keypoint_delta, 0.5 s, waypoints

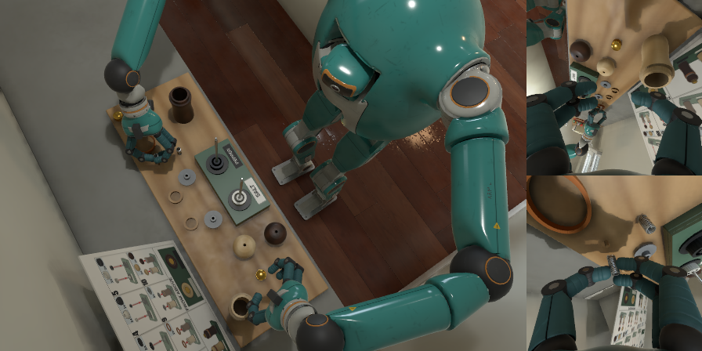R -178 951 377, 21 86 -46, 98 -20 6, 3, tips 0 -12 129, 12 10 131, -12 5 129. L 81 846 76, -27 86 43, -59 20 -78, 43, tips 0 31 130, 12 -29 131, -12 -29 130. Base. Camera 1010, 8 94 34, 100 -9 0

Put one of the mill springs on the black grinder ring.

R588346477558499534543500552t500504498i500495498m500500500 L500500500497501497503499504t500500500i500500500m500500500
